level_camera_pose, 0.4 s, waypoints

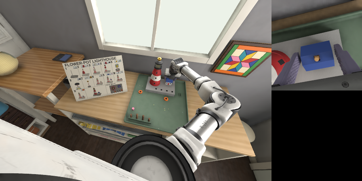R 288 613 623, 9 94 33, 97 -1 -24, 65. Base. Camera 701, 0 78 63, 100 0 0
R572653406509594533597499476065 B500500500

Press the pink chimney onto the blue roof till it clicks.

R572651406509594533597499476071
